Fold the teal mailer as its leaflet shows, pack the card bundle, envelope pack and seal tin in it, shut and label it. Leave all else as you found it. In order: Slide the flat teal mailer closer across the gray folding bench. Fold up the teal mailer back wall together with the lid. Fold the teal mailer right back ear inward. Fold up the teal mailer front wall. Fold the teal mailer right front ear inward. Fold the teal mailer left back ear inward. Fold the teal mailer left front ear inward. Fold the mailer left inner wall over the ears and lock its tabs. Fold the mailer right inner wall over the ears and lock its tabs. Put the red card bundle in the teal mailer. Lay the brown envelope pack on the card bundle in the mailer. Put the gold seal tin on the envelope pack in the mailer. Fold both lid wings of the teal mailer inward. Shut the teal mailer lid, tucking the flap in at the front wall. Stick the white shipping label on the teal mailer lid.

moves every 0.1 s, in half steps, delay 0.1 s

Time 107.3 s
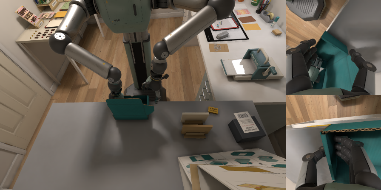C556 R435706369480598501598520492005t500487643i523508644m500509644r477509644e393596394 L495679367479598496552508415094t500556645i523445647m500445647r477445647e569577401

R495504467 Lt500514500i500489500m500489500r500489500
R497504479500498502500 Lt500513500m500492501r500491501
R498504490 L498500502500500500500t500512499i500488499m500488499r500488499
R496504497500500500500 Lt500511497i500488496m500488496r500488496
R498504500 Lt500512495i500486495m500487494r500488494
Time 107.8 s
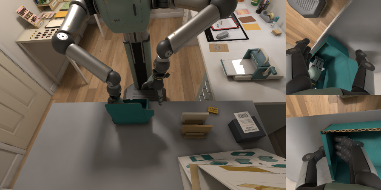C556 R434706362479598501598521495005t500487643i523508644m500509644r477509644e396596394 L496679367478597496555509417126t500574645i523428646m500428647r477427647e572578403

Lt500510495i500491495m500490495r500491495
Lr500494496
Lt500504497m500497498
hold
hold
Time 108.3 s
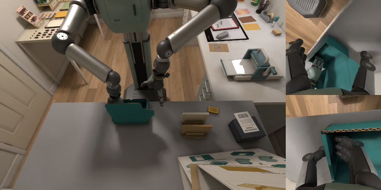C556 R434706362480598501598520495005t500487643i523508644m500509644r477509644e396596394 L496679368478597496555509417126t500584640i523417641m500416641r477417641e572578403

hold
R498504500500500498500t500513494i500495498m500494498r500494498 L504498499496492499500
R498504500499500496500t500503499i500499500m500499500r500499500 L509498497494484501500
R498502500499500494500t500499500i500501500m500501500r500501500 L517496495487472504500
R496500499500498490500 L524494491483460505500
R496500499500498488500t500500499i500501500m500501500r500501500 L528492490479452507500
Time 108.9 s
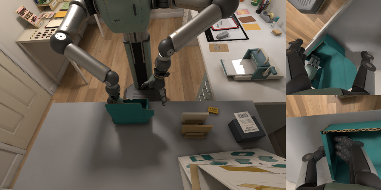C556 R434706362482598501598518495006t500485643i523509644m500509644r477510644e393596394 L499678366478597488565505424126t500585639i523417641m500416641r477416641e576579406

R498496500500498488500t500499500i500502500m500501500r500502500 L530492490477448507500e529508525
R498482502498498486500t500497500i500504500m500504500r500504500e467484505 L532492491477446507500
R498466500498498486500t500492501i500509501m500510501r500509501 L530492490477448507500
R494446497500498486500t500490502i500510502m500510502r500510502 L532494491477448507500
R494434497500500486500t500493501i500509502m500509502 L534496489477452507500
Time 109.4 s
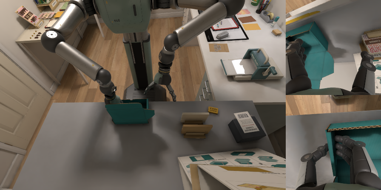C556 R434701361496600500600504497017t500481644i523515645m500515645r477516645e381591397 L508676362486588455595499468126t500585639i523417641m500416641r477416641e585582413

R489438494500500488500t500497501r500505501 L542500488469460507500
R484452496500500490500i500503501 L548506491464472509500
R486474498499500494500 L541508496469486505500
R490492500501500496500i500501500m500501500 L531506499475496502500
R492500501i500501500r500501500 L525506498477500503500e548544568
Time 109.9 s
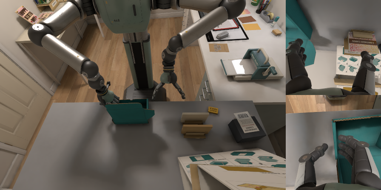C556 R431689360504600499600496497028t500476645i523522646m500522646r477522646e373586400 L519677359496574433600501495126t500585639i523417641m500416641r477416641e592589420

R490502500500500498500 L525504498479500503500e542542571
R490502500t500499500 L525504498480502501500e535536562
R490504500 L527504496478502501500e521538548
R492506501500500498500 L533506495475500502500e513538536
R494508501 L537506494475502502500e507536523
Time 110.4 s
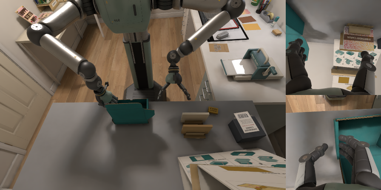C556 R429690359506600500600494497029t500476645i523523646m500523646r477523646e371587400 L527679358496560420600500495126t500585639i523417641m500416641r477416641e602600437

R494510501 L537508494475502502500e503538521
R496510501 L537508494475502502500e498536512
R496512501 L550514491471500502500e500536516
R498518502 L569522486467500501500
R498522502 L575526489472500500500
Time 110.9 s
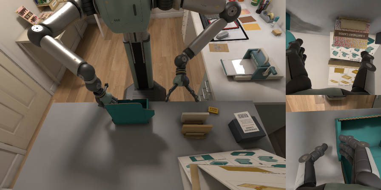C556 R428693359507600500600493497030t500475645i523523646m500522646r477523646e370589401 L539682356494541409600501494126t500585639i523417641m500416641r477416641e603609444

R496526501 L558518489480500501500
R494530501m500503503 L538514490490500500500
R492530501m500504504 L515508492496500499500
R490528502
Rm500505506 L498500498
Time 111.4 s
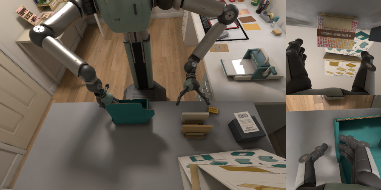C556 R430694359509600499600491498026t500475645i523523646m500519642r477523646e370590401 L553687354493526404600500493126t500585639i523417641m500416641r477416641e602613445

Rm500506506
Rm500507507 L498498498500500500500
Lt500501499i500499499m500499499r500499499
R490520502i500501501m500508508 L497500493t500505497i500495497m500495497r500495497
R490512502m500510508 L498506486t500505496i500495496
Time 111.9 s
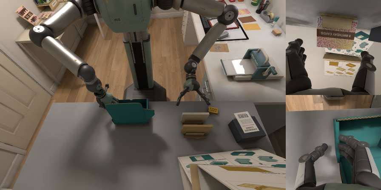C556 R430694359509600500600491498027t500475645i523523646m500519643r477523646e370590401 L553687353493526404600500493126t500585639i523416641m500416640r477416640e602613445

R490494502499500504500m500511508 L498514471m500496497
R490472502497498504500m500511506 L498520457
R487456504494490501500i500499499m500506502e484464510 L497520453r500499499
R479444505490478497500m500496497 L498518457i500499500
R464452509485464494500m500494496 L499512467
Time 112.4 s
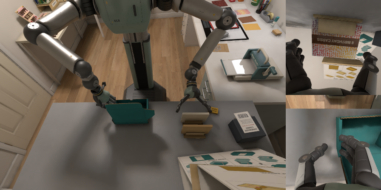C556 R427687359509600497600491504037t500475645i523523647m500530651r477523646e367586402 L553692343493526404600500493126t500590635i523412637m500411637r477412638e600616440

R450458507479454491500m500495496 L496506473
R447466504479450491500 L495502483
R447468502479448491500m500499499 L495500493
R447468502477448488500 L500500498
R449468504477448488500
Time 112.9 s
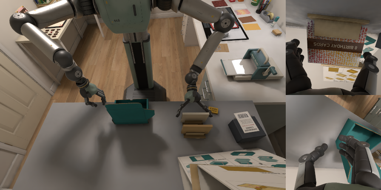C556 R414677359521597485587488548031t500475645i523523646m500523646r477523646e349580415 L553694337493526404600500493126t500590635i523411637m500411637r477411637e597618436

R447466504477448490500e444496562
R447468502477448490500e452494559
R449468500477450490500
R451472503479452491500
R461474502483460491500 L500498502
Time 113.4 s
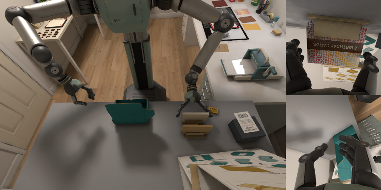C556 R400668359540590480553496585031t500475645i523523646m500523646r477523646e333579433 L553694337493526404600500493126t500590635i523411637m500411637r477411637e597618436

R473484502489472494500
R486490502494484497500
hold
hold
hold
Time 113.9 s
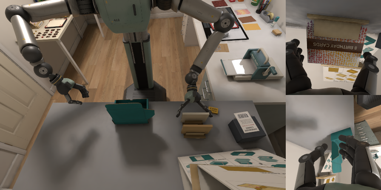C556 R395665359547586482537500593031t500475645i523523646m500523646r477523646e330580439 L553694337494526404600500493126t500590635i523411637m500411637r477411637e597618436

hold
hold
R497500506 L499496504
hold
hold
hold
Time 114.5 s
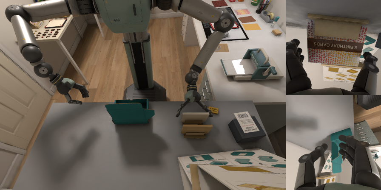C556 R395665360547587482537500593031t500475645i523523646m500523646r477523646e329580439 L553694337494526404600500493126t500590635i523411637m500411637r477411637e597618436

Li500504503m500501502r500502502
Lt500497503i500507505m500505504r500506504
Lt500493505i500510507m500509506r500509506
Lt500491507i500512507m500511507r500511507
Lt500489508i500507504m500512507r500511507
Lt500489506i500507503m500505503r500504503
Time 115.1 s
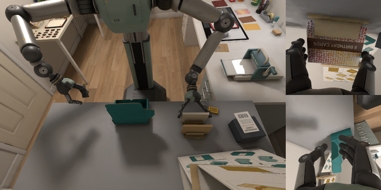C556 R395665360547587482537500593031t500475645i523523646m500523646r477523646e329580439 L553694337494526404600500493126t500585640i523421644m500420643r477420643e597618436

Lt500498501m500505503r500505503
Lt500493503i500502501m500501501r500504502
Lt500490504i500504502m500506502r500509503
Lt500484506i500506502m500508502r500510503
L502496502t500484506
L500488502i500506502
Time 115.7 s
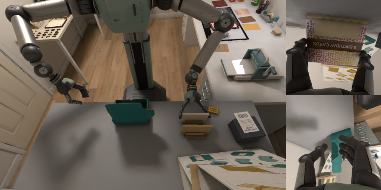C556 R395665360547587482537500593031t500475645i523523646m500523646r477523646e329580439 L553694338494526404600500493126t500580642i523426646m500425645r477423645e597618437

L500474502m500507503
R499498504 L499454504r500510504
L497436508e519464519
L496426512e521460523
L496432514
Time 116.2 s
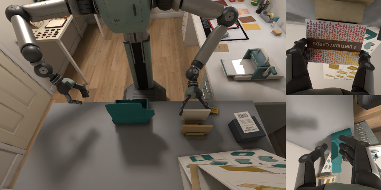C556 R395665360547587482537500593031t500475645i523523646m500523646r477523646e329580439 L553683338494526404600500494126t500580642i523425646m500424645r477423645e601612440

R500498502 L496448514
L497466510
L499484506
hold
hold
